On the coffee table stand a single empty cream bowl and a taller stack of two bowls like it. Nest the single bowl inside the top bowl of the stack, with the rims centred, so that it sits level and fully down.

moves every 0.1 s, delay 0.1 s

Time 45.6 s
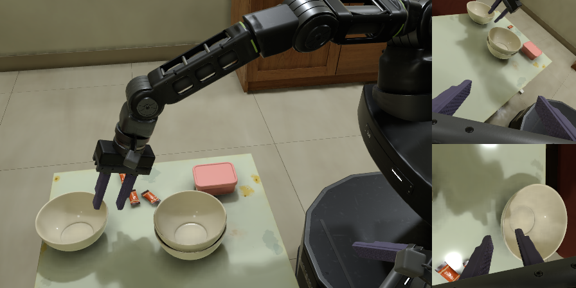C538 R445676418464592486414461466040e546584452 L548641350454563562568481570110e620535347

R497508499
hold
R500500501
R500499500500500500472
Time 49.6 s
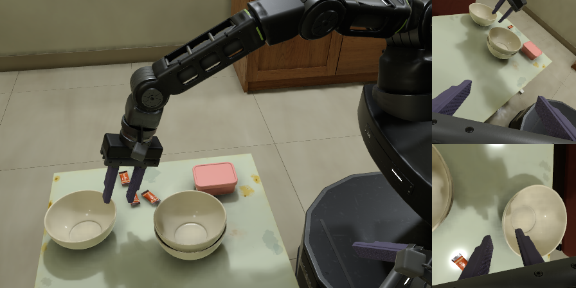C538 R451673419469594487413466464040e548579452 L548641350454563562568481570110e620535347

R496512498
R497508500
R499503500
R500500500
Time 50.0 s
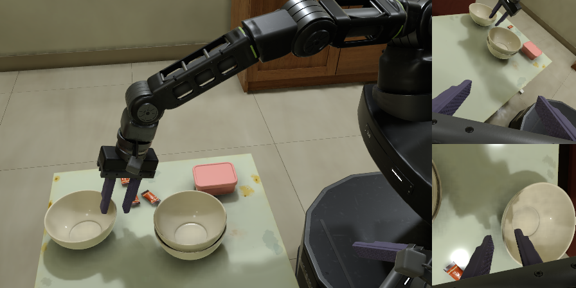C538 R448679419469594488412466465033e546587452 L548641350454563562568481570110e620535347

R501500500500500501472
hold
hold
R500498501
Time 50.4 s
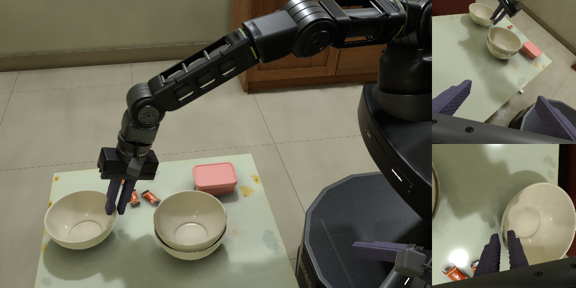C538 R448680418468594488413466465010e546587452 L548641350454563562568481570110e620535346

hold
hold
hold
hold
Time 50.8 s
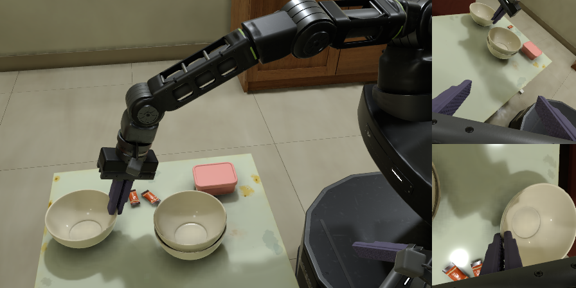C538 R448680419469594488413466465005e546587452 L548641350454563562568481570110e620535347

R500491500
R502484500
R505475500499499501500
R510470500
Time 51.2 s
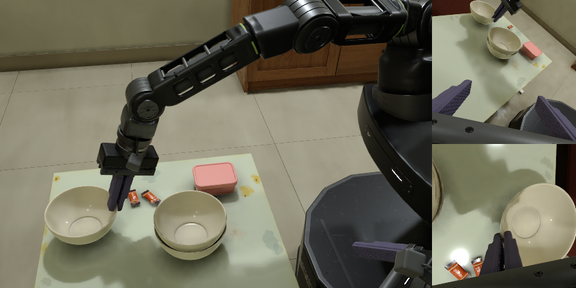C538 R449676419469594488413466465005e546585452 L548641350454563562568481570110e620535347

R519466500500498500500
R527465500500496500500
R534467499500496500500
R539471498500496500500
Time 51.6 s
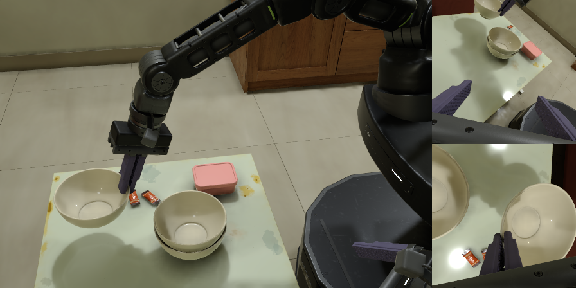C538 R458662418469594486414466461005e553568452 L548641350454563562568481570110e620535346

R542476498500496500500
R545480498501496499500
R547484498501495499500
R548488498500496500500
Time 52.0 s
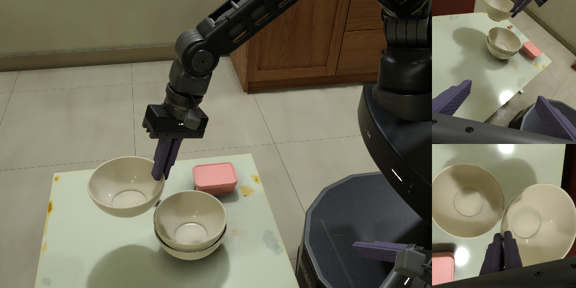C538 R477652417471595485417467455005e565549453 L548641350454563562568481570110e620535346

R545494498500496500500
R541498497500496499500
R535502498500497499500
R529504499500498500500
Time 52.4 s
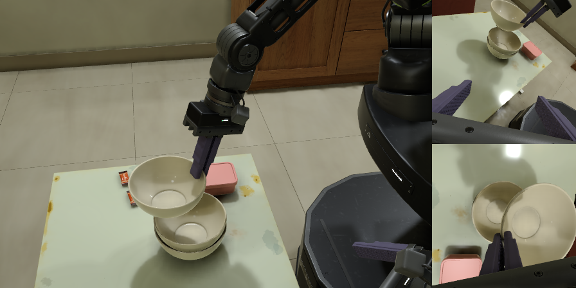C538 R497650415473595484419468450005e577539456 L548641350454563562568481570110e620535346

R521505500500498500500
R514505500
R508503500
hold
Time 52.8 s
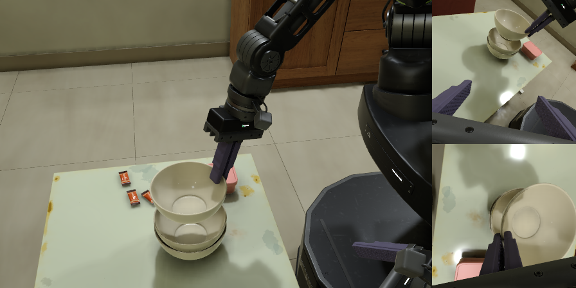C538 R505653415474595484420469448005e582536457 L548641350454563562568481570110e620535346

hold
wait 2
R500498500499500502500
R500499501
R501499501
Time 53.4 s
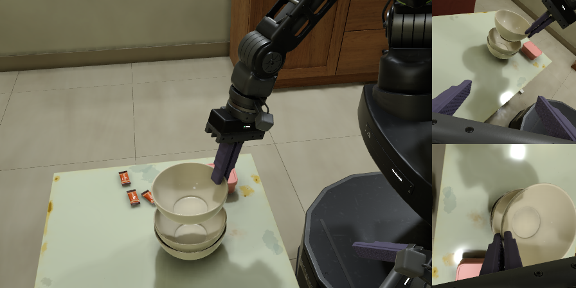C538 R505653415473595483420469448005e582536457 L548641350454563562568481570110e620535346

hold
hold
hold
R500505500
R500513500
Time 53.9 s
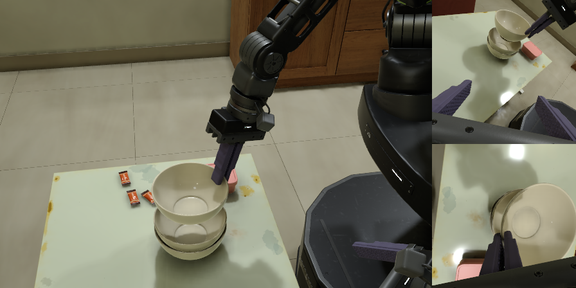C538 R505654415473595483420468448005e582536457 L548641350454563562568481570110e620535346

R500516500
R500517501
R500516501
R501513500
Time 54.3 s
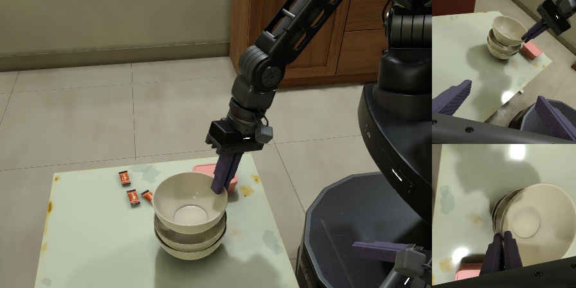C538 R505661415473595483420468448005e578539454 L548641350454563562568481570110e620535346

R501510500
R500508501
R500505501
R500503500
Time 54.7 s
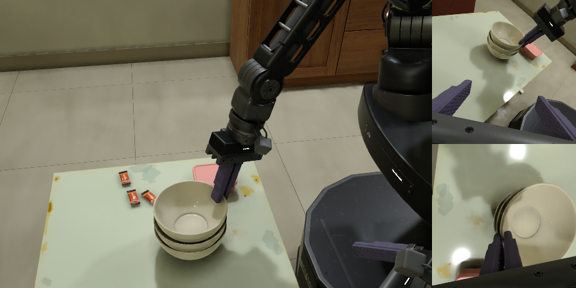C538 R505667415473595483420468449005e576541453 L548641350454563562568481570110e620535346

hold
hold
R500499501
hold
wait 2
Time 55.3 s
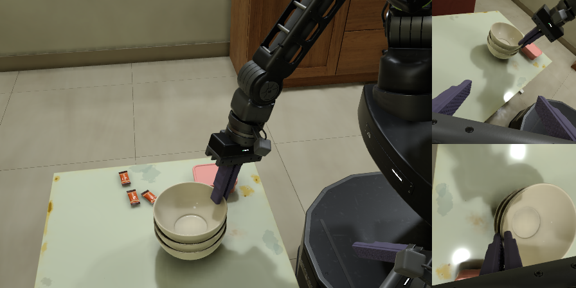C538 R505667415473595483420468448005e575541453 L548642350454563562568481570110e620535346

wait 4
R501498501499500501515
R500499500500500500500
R500499500
hold
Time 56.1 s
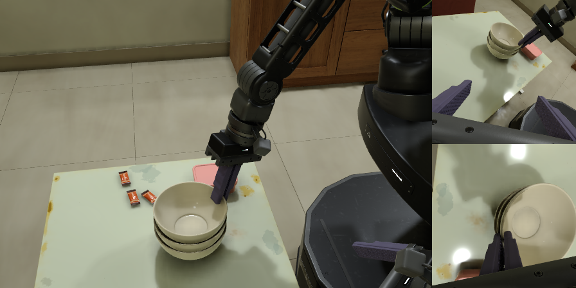C538 R505667415474595484420469448005e575541453 L548641350454563562568481570110e620535346

hold
hold
R500500500500500500530
R502496501
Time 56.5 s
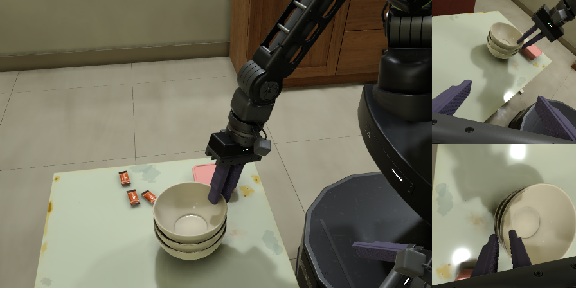C538 R505667415473595483420469448024e575541453 L548641350454563562568481570110e620535346

R504490503
R506482504
R507475505
R509469506
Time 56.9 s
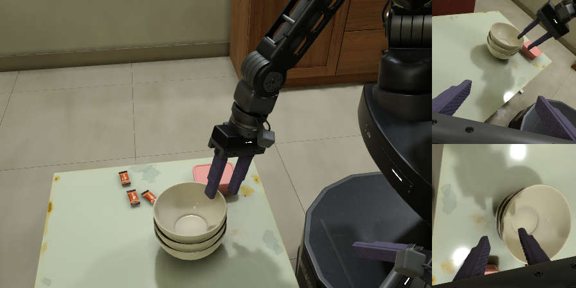C538 R507662416473595483420468448050e578539455 L548641350454563562568481570110e620535346

R510465506
R510465507
R509469506
R508475505
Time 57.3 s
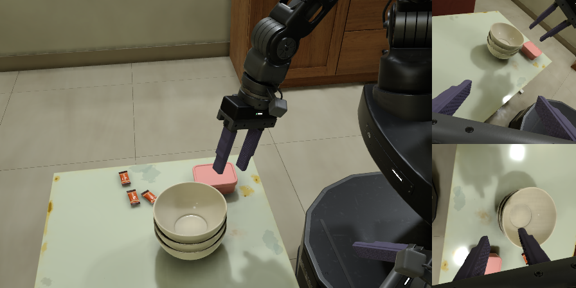C538 R511647418473595483420468449050e587531461 L548641350454563562568481570110e620535346

R506480504
R504487503
hold
hold
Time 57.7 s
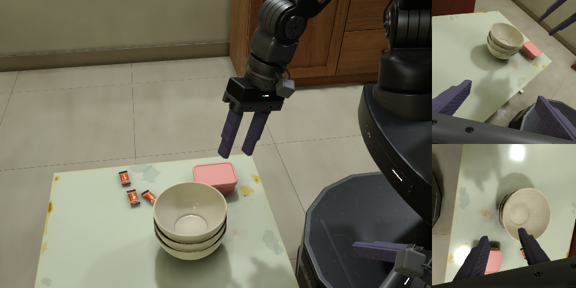C538 R513640420473595483420469449050e593528465 L548641350454563562568481570110e620535346

hold
hold
hold
hold
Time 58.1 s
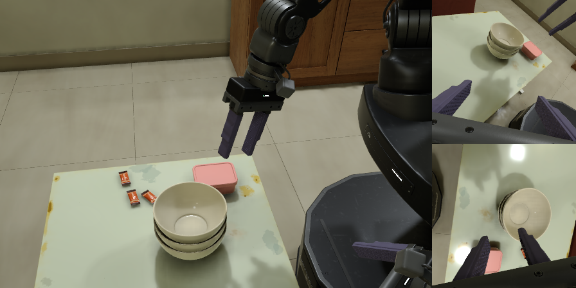C538 R513640420473595484420469448050e593528465 L548641350454563562568481570110e620535346

hold
hold
hold
hold
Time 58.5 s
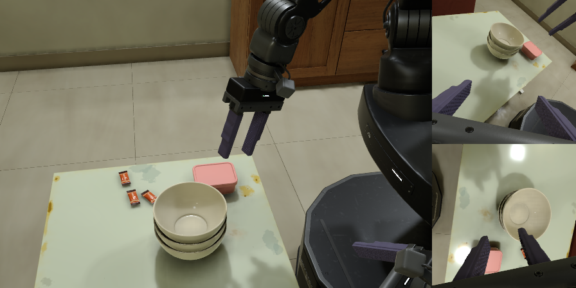C538 R513640420473595484420469448050e593528465 L548641350454563562568481570110e620535346

done
